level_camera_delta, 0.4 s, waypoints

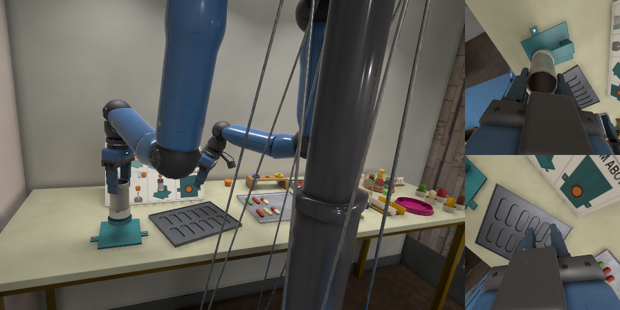R -95 395 1019, -33 94 8, 22 0 97, 32. L -316 343 800, 0 100 0, 21 0 98, 54. Base. Camera 1298, 2 26 97, 100 -9 0

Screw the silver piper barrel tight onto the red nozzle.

R499500500 L499502500500606500491 B500500500
